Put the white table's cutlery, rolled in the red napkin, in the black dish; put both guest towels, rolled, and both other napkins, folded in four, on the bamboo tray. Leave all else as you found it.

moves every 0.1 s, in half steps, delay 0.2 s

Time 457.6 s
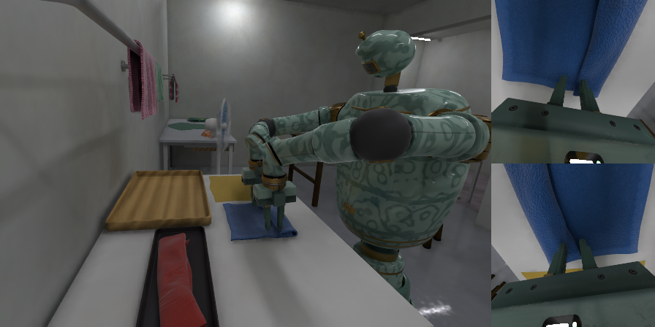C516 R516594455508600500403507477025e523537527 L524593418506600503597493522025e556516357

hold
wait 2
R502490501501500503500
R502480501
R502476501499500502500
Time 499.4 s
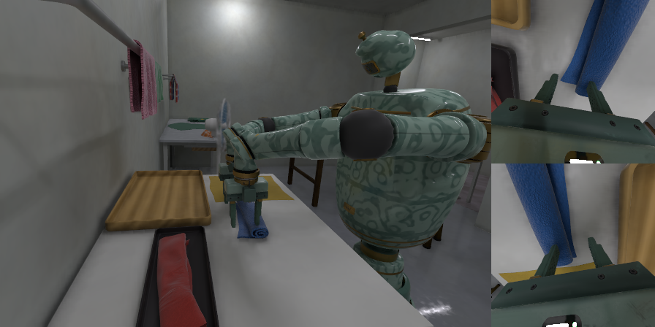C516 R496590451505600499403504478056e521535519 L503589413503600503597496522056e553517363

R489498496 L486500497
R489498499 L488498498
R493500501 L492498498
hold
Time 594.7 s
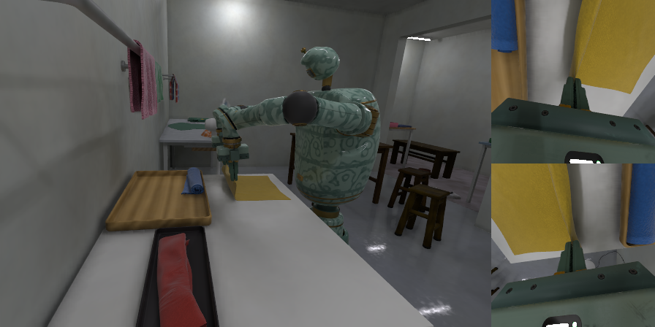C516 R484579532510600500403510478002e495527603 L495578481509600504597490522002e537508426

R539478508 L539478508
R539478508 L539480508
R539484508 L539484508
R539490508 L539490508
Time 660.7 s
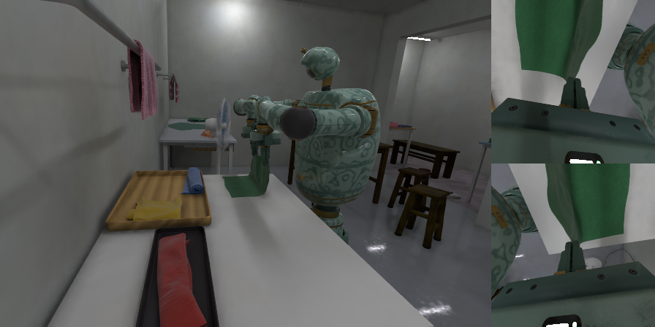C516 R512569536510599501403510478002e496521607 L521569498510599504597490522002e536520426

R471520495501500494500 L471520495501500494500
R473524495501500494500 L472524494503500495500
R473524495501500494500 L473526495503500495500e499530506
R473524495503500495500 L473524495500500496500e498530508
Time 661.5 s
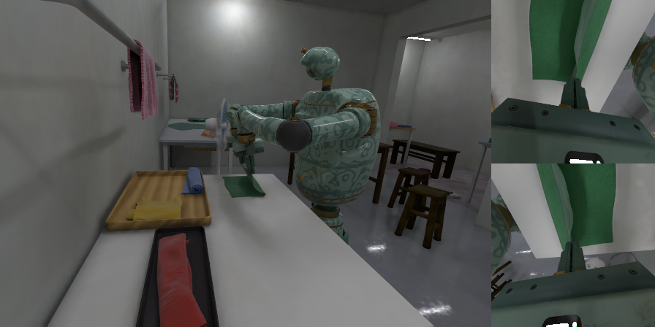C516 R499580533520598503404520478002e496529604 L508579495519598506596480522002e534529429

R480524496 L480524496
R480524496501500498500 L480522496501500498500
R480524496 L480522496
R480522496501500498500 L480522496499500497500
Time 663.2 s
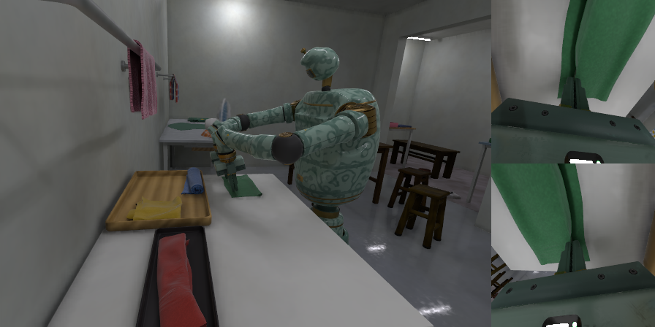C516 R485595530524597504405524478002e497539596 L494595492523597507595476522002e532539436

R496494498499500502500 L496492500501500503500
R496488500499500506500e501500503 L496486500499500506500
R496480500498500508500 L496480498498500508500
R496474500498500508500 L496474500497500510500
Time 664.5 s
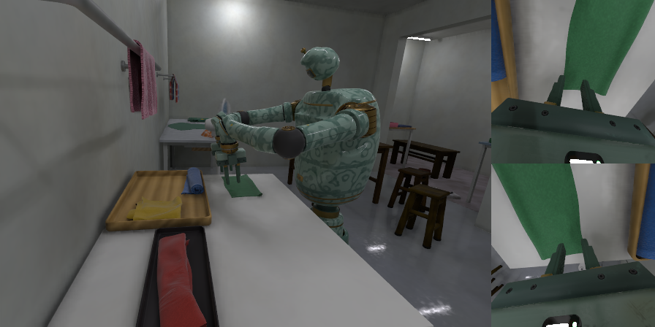C516 R483587529514599501404514478031e496535599 L492587491513599505597486522031e533534434

R509498509496474503500 L511488476500500504500
R510498510496466503500 L515486469499500506500
R509500512496464503500 L516486466501500507500e526502464
R509500512494464503500 L515486465501500507500
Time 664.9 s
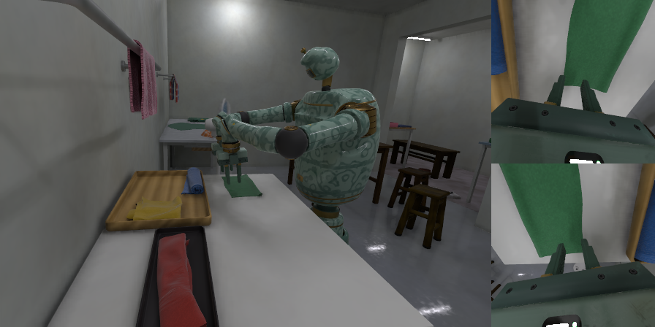C516 R484587531512599501408512463031e496537601 L493585487510599505597489522031e536533429

R510498510494462503500 L514486466499500506500
R511498513496462503500 L514484466499500506500
R511498513495464504500 L515484465501500507500
R512500511495464504500e508520515 L516484466501500507500
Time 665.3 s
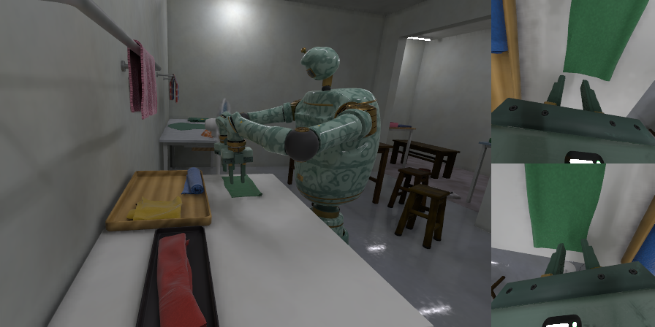C516 R486587533510600500422508438031e498539604 L497582480505600505597494522031e542533421

R510500510496464503500 L515486467501500507500
R509500512496462503500 L514484466498500508500
R509500509496462503500 L515484465498500508500
R509502509496464503500 L517482461500500509500
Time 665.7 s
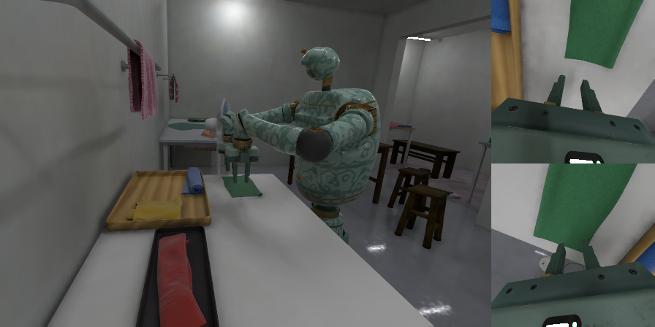C516 R488587536507600499441504419031e499543607 L500579472499600505598500522031e549531414

R509506509496464503500 L517480457500500509500
R507508508498462504500 L516478454499500511500
R506508506498464504500 L515476451499500511500
R506508506498464504500 L516476450497500510500
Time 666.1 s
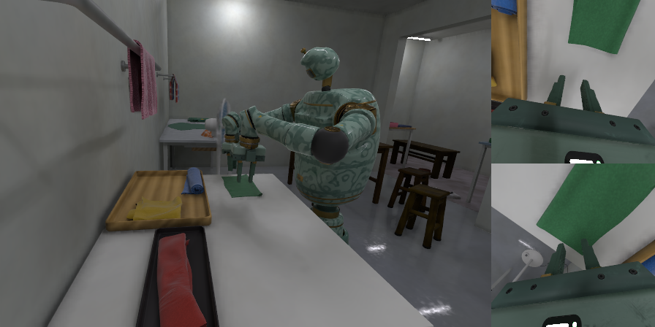C516 R490588538505600498466500406031e501546610 L503575463491600504597508522031e558530407

R506508506498464504500 L517476452497500510500
R506508506498464504500e512524502 L516476454499500511500
R506508506498462504500 L517476452499500511500
R507510504498464504500 L517476452499500511500
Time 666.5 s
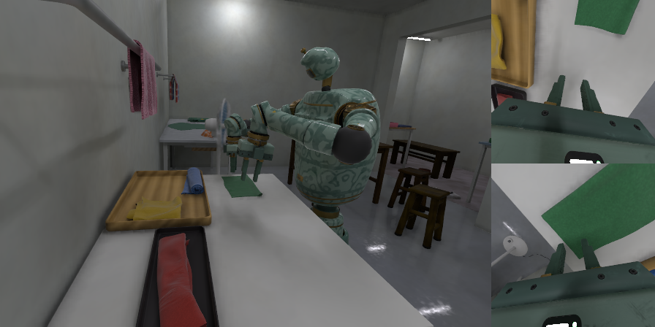C516 R491590539503600498494498400031e503550611 L506570453483599503596516522031e569527401

R504516505500470504500 L516478454500500509500
R504522505501478503500 L511480458498500508500
R501524503499488502500 L509482466498500508500
R502524501 L507486474
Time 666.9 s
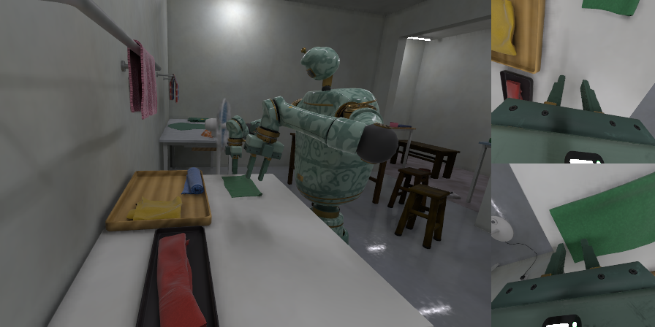C516 R492593540501600497519497402031e505554611 L510565442475597502595523522031e581525397

R502518501 L505490482499500502500
R500510500500500500500 L501494489499500502500
hold
hold
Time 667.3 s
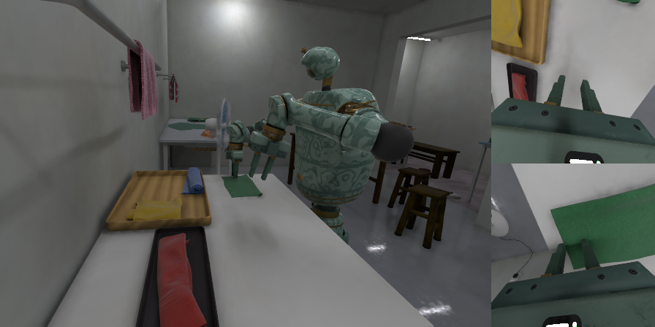C516 R492597540501600496522496403031e507557612 L511562437472596501594527521031e585524396

hold
hold
R500504500500500500497
hold
hold
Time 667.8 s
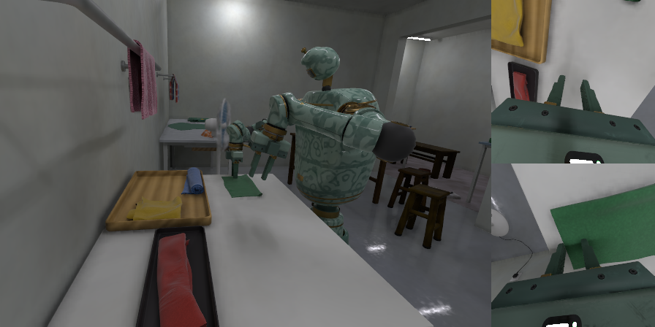C516 R492597540501600497522497403031e507557612 L511562437472596501594527522031e585524396

R502504501500500500497
hold
R503504499498500499497
hold
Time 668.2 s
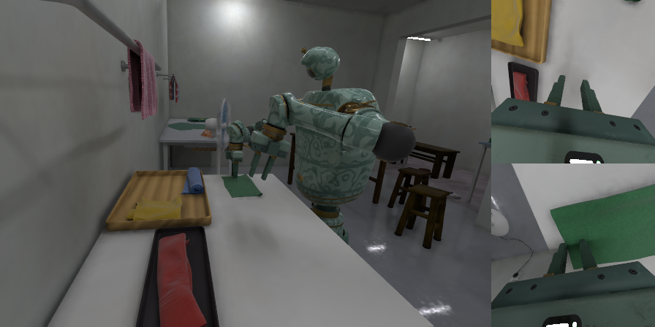C516 R492597540500600497523497403025e507557611 L511562437472596501594527522031e585524396

R502504501500500500497
hold
R500504500500500500497
hold
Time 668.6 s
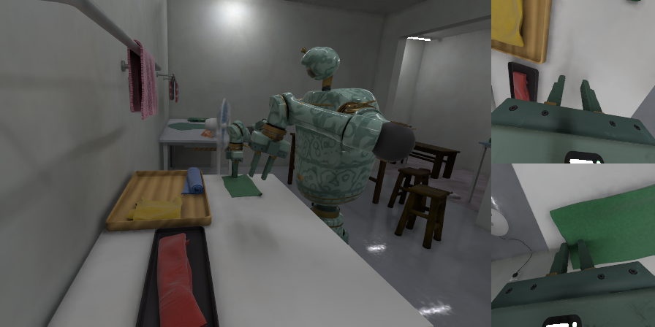C516 R492597540500600497523497403020e507557612 L511562437472596501594527522031e585524396

R502504501500502500497
hold
R503504499501500498497
hold
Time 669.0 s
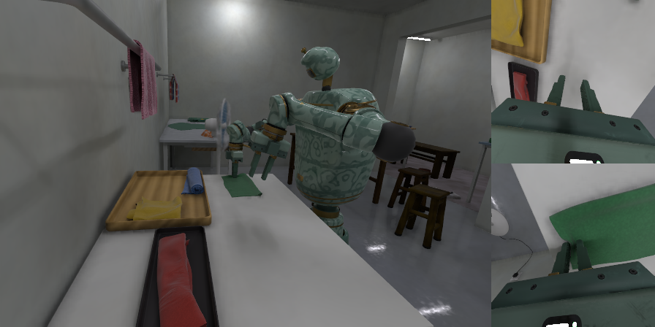C516 R492597540500600497522497403015e507557612 L511562437472596501594527522031e585524396

R500504500498500499497
hold
R502504501500500500497
hold
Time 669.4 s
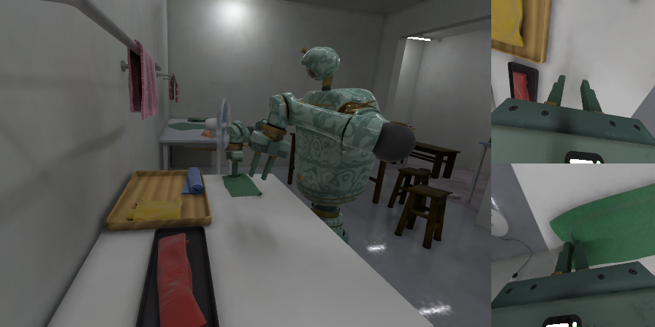C516 R492597540501600496523496403008e507557612 L511562437472596501594527522031e585524396

hold
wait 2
R501496498
R503486495503502499500
R504474489504502500500
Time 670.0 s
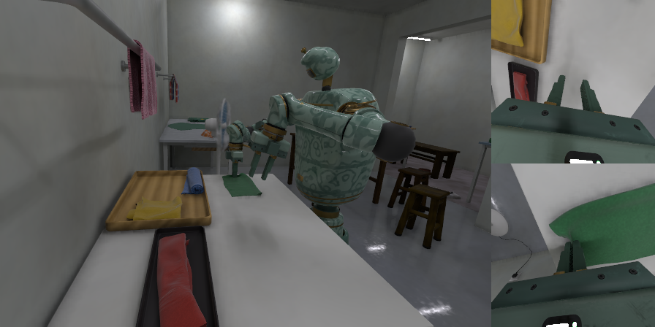C516 R492597540501600497523496403003e507557611 L511562437472596501594527522031e585524396

R504466484504500502500
R504466480504500502500
R506466476504500500500
R507468474
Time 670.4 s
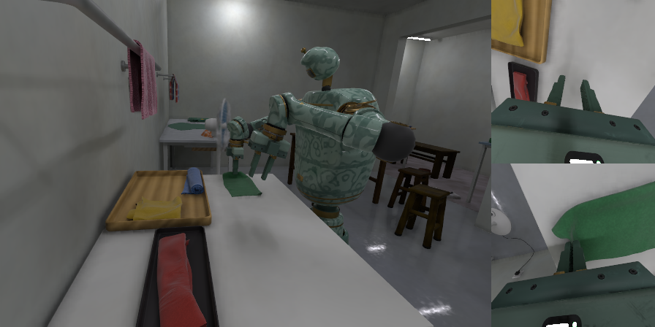C516 R493591537500600499522500402003e503551607 L511562437472596501594527522031e585524396

R507468474502500501500
R507468474504500502500
R507470474504500500500
R507474470504500500500e488478464
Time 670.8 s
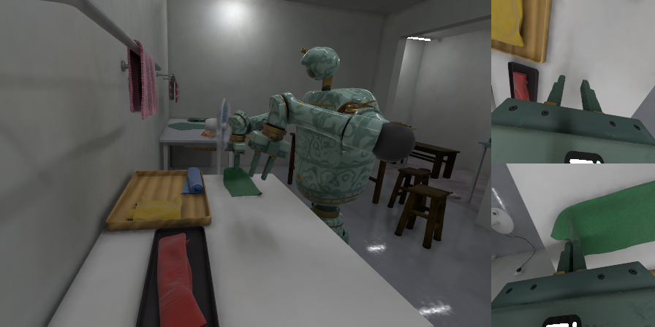C516 R495584531499600502522502403003e499544601 L511562437472596501594527521031e585524396

R508476468
R509480466504500502500
R509482466504500502500 L502498501
R508482464504500500500
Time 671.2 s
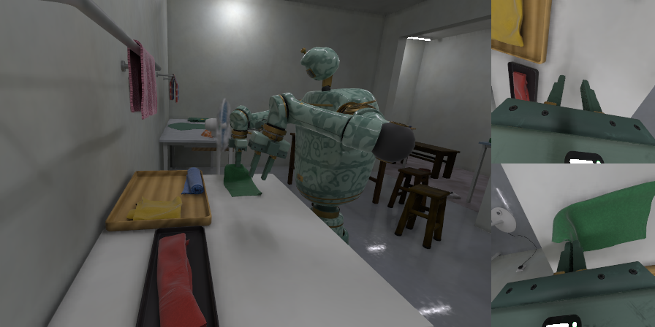C516 R496579524499600505522506403003e496539593 L511562437472596501594527522031e585524396

R508484464504500500500
R508490464
R510496465504500502500
R510504465504500502500
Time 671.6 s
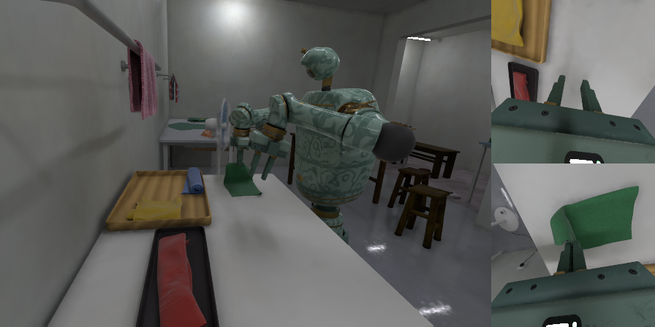C516 R498576516498600508522509403003e496534583 L511562437472596501594527522031e585524396

R508508464504500502500
R508510464504500502500
R508510464504500502500e511506454
R509514466504500500500e513512459
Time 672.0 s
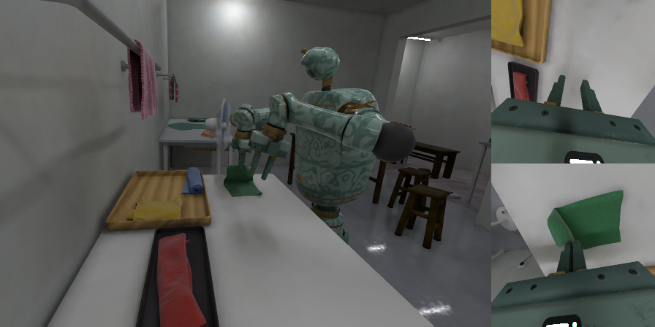C516 R500578508497599512522512403003e497533574 L511562437472596501594527522031e585524396

R507516470
R507518474504500502500
R508520477504500502500
R506520476504500502500
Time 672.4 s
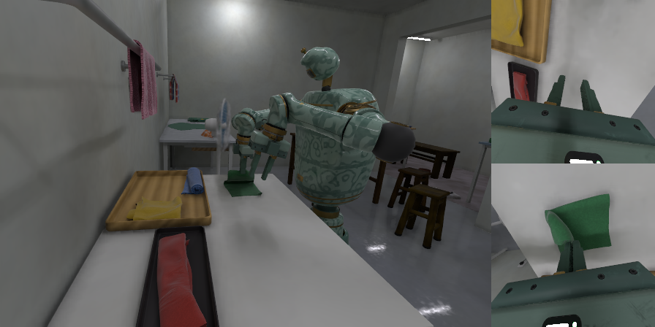C516 R502581501497599515522515404003e500535565 L511562437472596501594527521031e585524396

R505518478
R507520479502500501500
R507520479502500501500
R506518481502500501500
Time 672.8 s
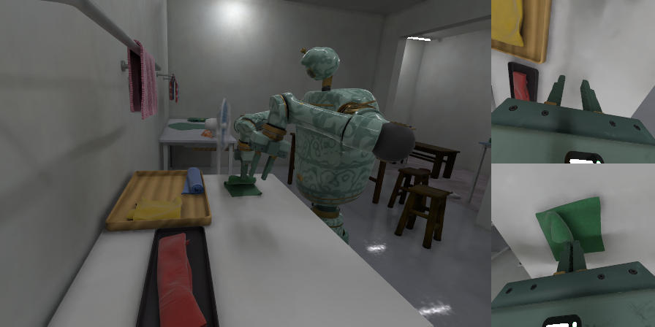C516 R503586496496598518522518404003e503538559 L511562437472596501594527521031e585524396

R505518482502498501500
R504520484502500501500
R505518487502500501500
R504516489
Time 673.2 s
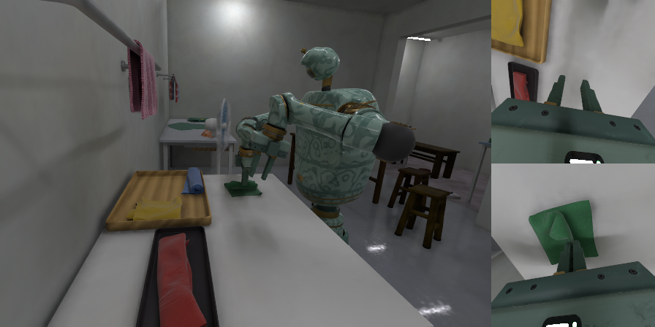C516 R504590492496598519522520404003e506540554 L511562437472596501594527522031e585524396

R505516487
R504514489502500501500
R502510492
hold
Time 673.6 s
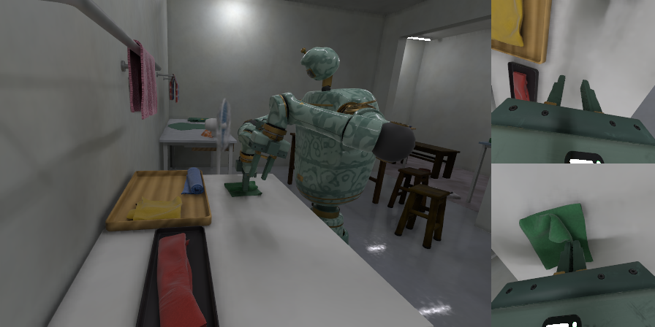C516 R505594490496598520522521405003e509542551 L511562437472596501594527522031e585524396

hold
hold
hold
R502500496496500500525
R505500491492500498500
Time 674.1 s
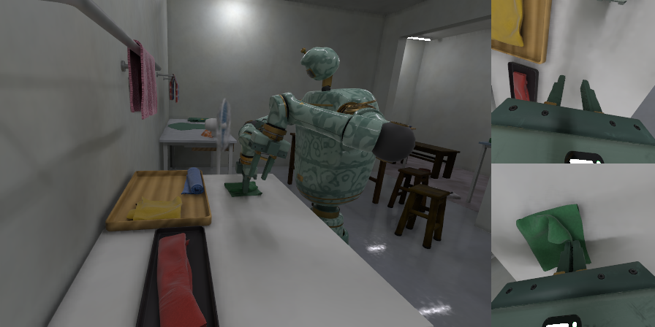C516 R505595489495598521522521405003e509543550 L511562437472596501594527521031e585524396

R508500489490500497500
R508500486489500499500
R510500482488500498500
R510498482488500498500
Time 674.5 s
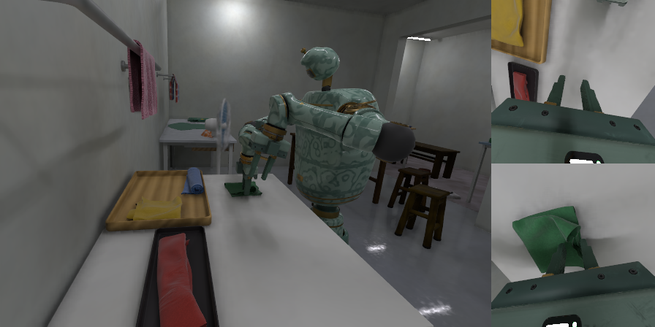C516 R506595487497599515522515404028e509544552 L511562437472596501594527522031e585524396

R509494484490500497500e506512501
R507488483490500497500
R506478485489500499500
R505472491491500500500
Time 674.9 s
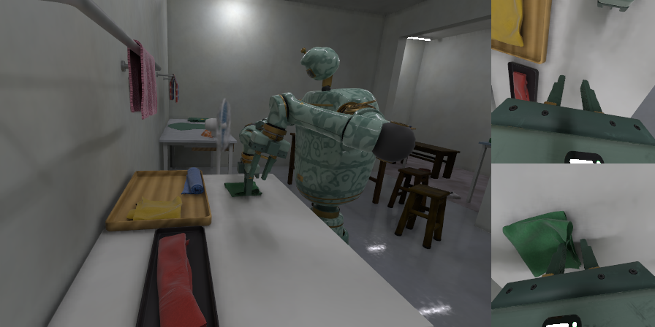C516 R507594483499600507522507403028e510547552 L511562437472596501594527522031e585524396

R502466501492500498500
R496464511494500499500
R490464526494500499500
R490466535
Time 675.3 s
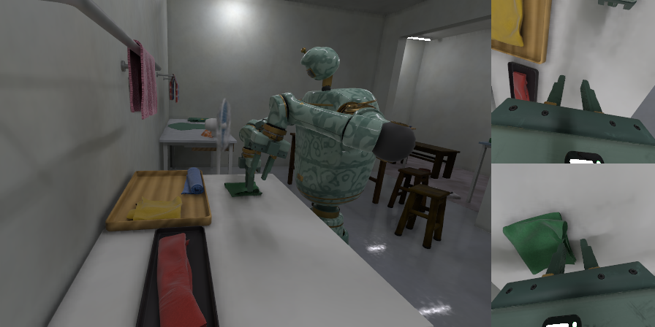C516 R508588482500600500522500403028e508544555 L511562437472596501594527522031e585524396

R490472531496500498500
R495480522
R498490512
hold
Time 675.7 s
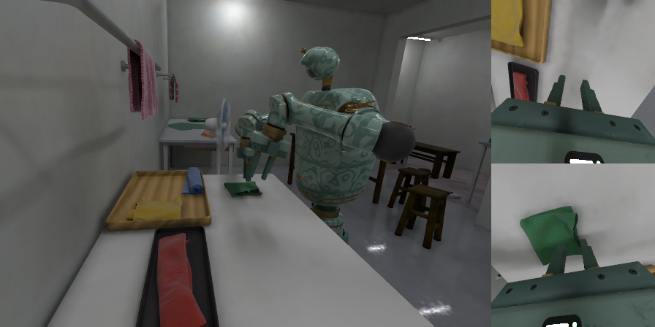C516 R506581488501600496522496403028e503542562 L511562437472596501594527521031e585524396

hold
hold
R499502511500500500512
R497504519
